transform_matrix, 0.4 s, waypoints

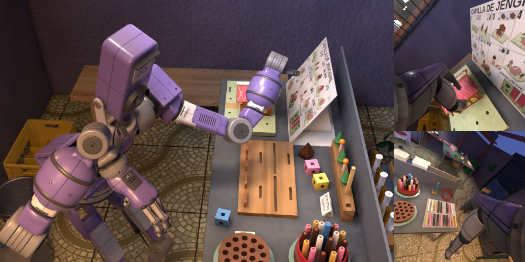R 417 -270 1284, 0 0 -100, 100 0 0, 96, tips 15 -12 123, 21 106 124, 4 106 125, -13 107 122. L 268 674 994, -10 -4 -99, 47 -88 -1, 17, tips 15 -24 124, 15 -69 126, 7 -43 74, -10 -40 66. Base. Camera 939 -771 2171, -44 60 -66, 82 57 -3
right matrix: 0.001 1.000 -0.001 0.417 1.000 -0.001 -0.001 -0.270 -0.001 -0.001 -1.000 1.284; gripper: 0.096; thumb: 0.015 -0.012 0.123; index: 0.021 0.106 0.124; middle: 0.004 0.106 0.125; ring: -0.013 0.107 0.122
left matrix: 0.879 0.467 -0.098 0.268 0.465 -0.884 -0.043 0.674 -0.107 -0.008 -0.994 0.994; gripper: 0.017; thumb: 0.015 -0.024 0.124; index: 0.015 -0.069 0.126; middle: 0.007 -0.043 0.074; ring: -0.010 -0.040 0.066
base: 0.000 0.000 0.000

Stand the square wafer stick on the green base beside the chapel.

right matrix: 0.001 1.000 0.000 0.417 1.000 -0.001 0.000 -0.269 0.000 0.000 -1.000 1.284
left matrix: 0.884 0.467 -0.011 0.391 0.467 -0.884 -0.006 0.593 -0.012 0.000 -1.000 0.983
